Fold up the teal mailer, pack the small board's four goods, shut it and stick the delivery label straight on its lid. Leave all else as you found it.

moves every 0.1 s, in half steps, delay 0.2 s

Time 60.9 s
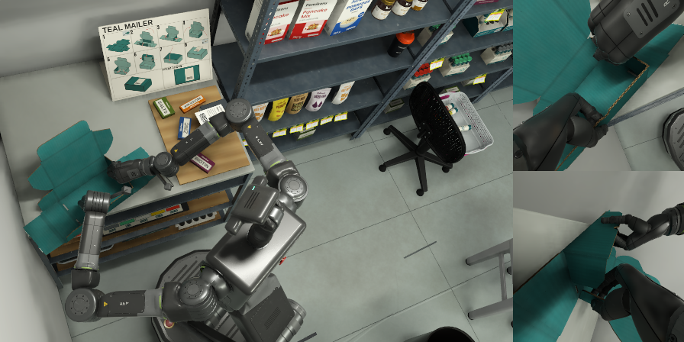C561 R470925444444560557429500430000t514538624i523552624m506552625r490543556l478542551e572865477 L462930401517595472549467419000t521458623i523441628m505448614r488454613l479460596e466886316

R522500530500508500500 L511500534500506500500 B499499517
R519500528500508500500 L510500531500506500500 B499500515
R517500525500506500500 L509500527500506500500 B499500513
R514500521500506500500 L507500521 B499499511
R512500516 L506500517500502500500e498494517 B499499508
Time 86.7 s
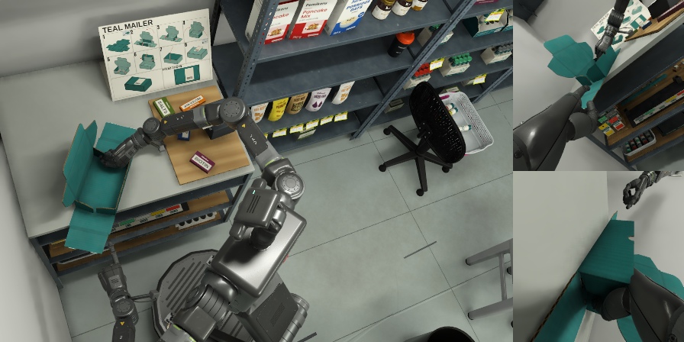C561 R459932456419556516482501402000t513539624i524552625m502550624r490543556l478542551e567865478 L479942355484593534537538415000t526417587i527357597m505459564r490462559l479462555e499867250

R500524502
R500522502500498510500
hold
R499522502501498512500
R499522502501498512500
hold
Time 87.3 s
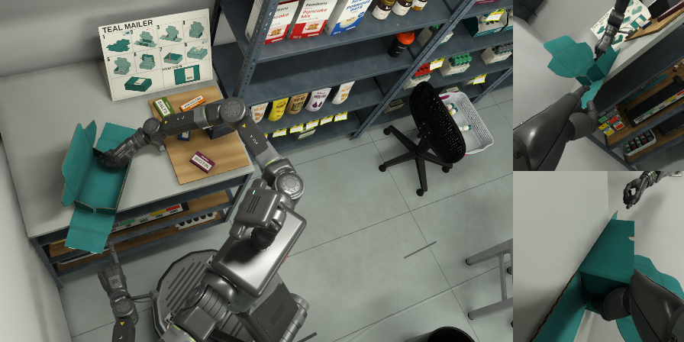C561 R459932456418555516481501402000t514539624i524552625m502550624r490543556l478542551e568865478 L479942354485593534537538415000t526417587i527357597m505459564r490462559l479462555e499867250

hold
L500534506507498502500
R500524502 L502568508514494505500e514568505
L504590507516492506500
L498588507517492508500
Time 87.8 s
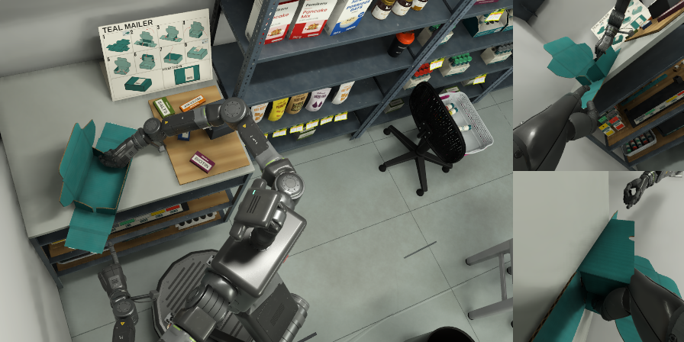C561 R459932456417554516481501402000t514539623i524552625m502550625r490543556l478542551e568866479 L479943355484592536537539416000t526417587i527357597m505459564r490462559l479462555e499869250

L473560509512494507500
L450528513
L445488512
L463460509496500499500
L483440506495500497500
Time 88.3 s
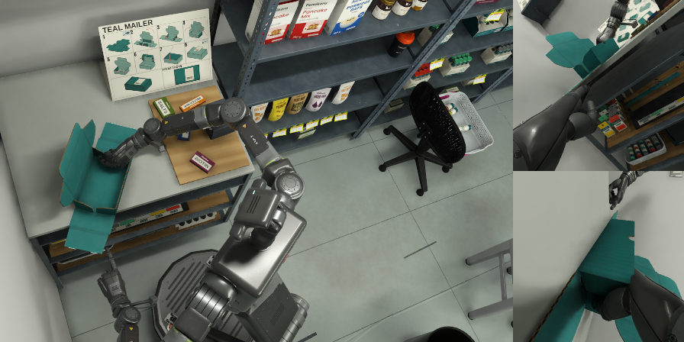C561 R459932456417554516481501402000t514539624i524552625m502550625r490543556l478542551e568866479 L476960356477587545540550423000t526417587i527357597m505459564r490462559l479462555e504888252

L495434505493500498500
L499434511491502496500i499499499
L501438514486502493500
L502440518483502492500i499498498
L503444520481502490500i500497497
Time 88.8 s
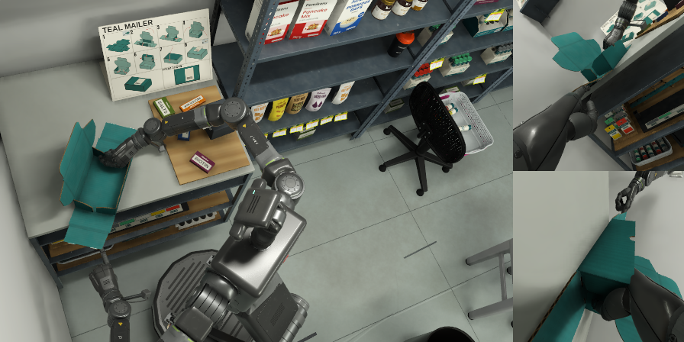C561 R459932456417554516482501402000t514539624i524552625m502550625r490543556l478542551e568866479 L470949357478588542540547421000t526417587i527357598m505459564r490462559l479462555e499877252

L504446524481504490500
L506446532481504488500i502498497
L506446540478506487500i503496495
L505454552474510488500i504496494
L505464563472514488500i504496494
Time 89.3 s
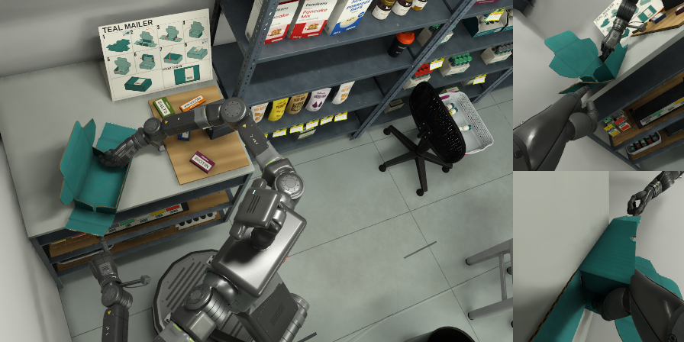C561 R459932456417554516482501402000t514539624i524552625m502550625r490543556l478542551e568866479 L471933362486595527541531414000t526417587i526355596m505459564r490462559l479462555e494869254

L504486565468514487500i504496494
L501500560467514485500i502496494
L500506539477510489500i501496494
Li498497495
L499502504i496499499
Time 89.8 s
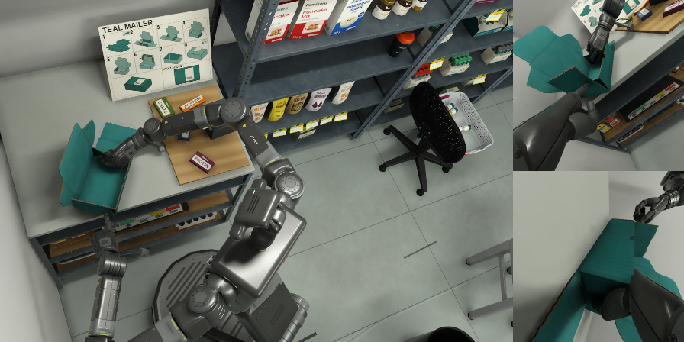C561 R459932456417554516482501402000t514539624i524552625m502550625r490543556l478542551e568866479 L473927374498600505534505406000t526417587i529352590m505459564r490462559l479462555e481875271

Li495501502
Li494503504
Li494505507
L495500503501500504500t492535530i494560537m500496536r500499534l501502526
L491502504506502509500t489558536i495600529m499465561r497462563l496479550
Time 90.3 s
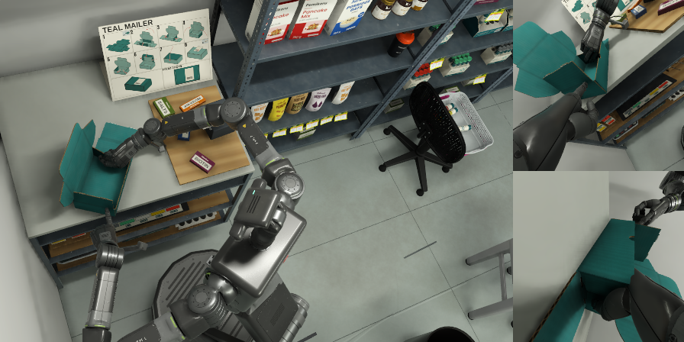C561 R459932456417554516481501402000t514539623i524552625m502550625r490543556l478542551e568866479 L473927376500600501532501405000t526417587i527350588m505459564r490462559l479462555e479875274

L490506502509502512500t490556531i496598523m499462555l492458551
L492526500503502512500t495539512i499580512r498461529l494460529
L486504512508504516500t498520503i500511499m500486505r500484504l498473507e504500493
L490496511513504517500i501480505m500495501l500490500
L490494509515504517500t499506501i501478505m500497501
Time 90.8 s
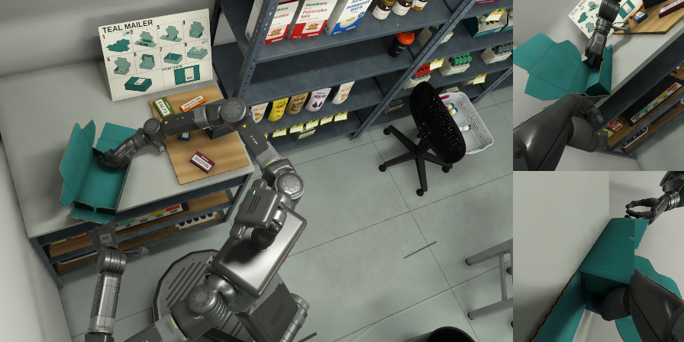C561 R459932456417554516481501402000t514539623i524552625m502550625r490543556l478542551e568866479 L472927376493599509530511405020t516469623i520440621m504430623r487431620l473437608e481876271

R500526502 L489496507514506515500i500485502
R500524502 L487496507515506517500
L489498507515506517500
L490498509517506516500
L488498509517504516500
